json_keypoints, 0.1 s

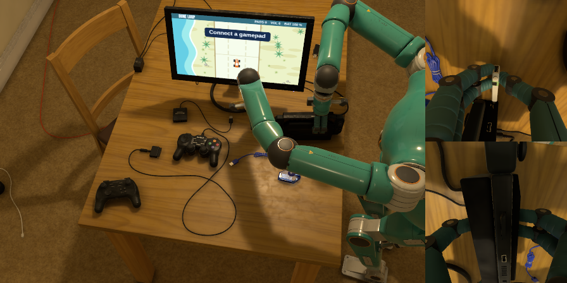R 382 -37 825, 0 -1 -100, -35 94 -1, 48, tips 0 -34 134, 12 31 131, -12 31 131. L 579 17 783, -16 1 -99, 36 -93 -7, 2, tips 0 10 144, 12 -10 146, -12 -10 146. Base. Camera 293 927 2097, 26 -50 -83, -92 -38 -6
{"right": {"points": [381.9, -36.0, 945.2, 394.3, -68.5, 825.4, 370.3, -4.7, 825.0], "thumb": [0.0, -34.3, 133.6], "index": [11.5, 30.9, 130.6], "middle": [-11.5, 31.0, 130.7]}, "left": {"points": [598.2, 15.4, 901.9, 582.8, 6.3, 782.7, 574.7, 27.1, 784.3], "thumb": [0.0, 9.7, 144.2], "index": [11.5, -9.7, 146.1], "middle": [-11.5, -10.0, 146.1]}, "base": [0.0, 0.0, 0.000]}

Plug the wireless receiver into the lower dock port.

{"right": {"points": [382.4, -37.0, 943.8, 391.8, -62.0, 823.8, 373.0, -12.0, 823.8], "thumb": [0.0, -21.2, 129.8], "index": [11.5, 19.8, 126.7], "middle": [-11.5, 19.9, 126.8]}, "left": {"points": [598.3, 15.2, 901.7, 582.5, 7.3, 782.6, 575.2, 25.9, 784.0], "thumb": [0.0, -16.3, 129.2], "index": [11.5, 13.6, 133.4], "middle": [-11.5, 15.0, 133.1]}}
